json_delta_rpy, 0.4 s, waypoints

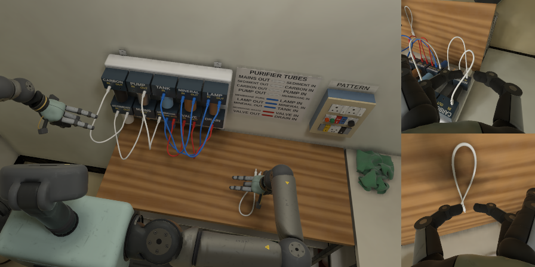R 438 -523 115, 24 17 -96, 5 98 18, 18, tips 0 -18 129, 23 102 129, 0 17 131, -23 100 132. L 446 199 399, 14 -36 -92, -1 93 -36, 18, tips 0 18 128, 23 -103 129, 0 -17 130, -23 -102 129. Base. Camera -130 -362 1329, 56 8 -83, 16 -99 2

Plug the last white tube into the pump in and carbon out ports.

{"right": {"position": {"x": 92.0, "y": -34.6, "z": -31.3}, "rotation": {"roll": -1.5, "pitch": -0.9, "yaw": -0.5}, "thumb": {"thumb_x": 0.0, "thumb_y": -0.1, "thumb_z": 0.1}, "index": {"index_x": 0.0, "index_y": 0.3, "index_z": 0.1}, "middle": {"middle_x": 0.0, "middle_y": 0.3, "middle_z": -0.2}, "ring": {"ring_x": 0.0, "ring_y": 3.9, "ring_z": -3.9}}, "left": {"position": {"x": 0.2, "y": 0.3, "z": -0.2}, "rotation": {"roll": -0.1, "pitch": 0.0, "yaw": 0.0}, "thumb": {"thumb_x": 0.0, "thumb_y": 0.3, "thumb_z": 0.1}, "index": {"index_x": 0.0, "index_y": -0.1, "index_z": -0.1}, "middle": {"middle_x": 0.0, "middle_y": -0.1, "middle_z": -0.1}, "ring": {"ring_x": 0.0, "ring_y": -0.1, "ring_z": -0.1}}}
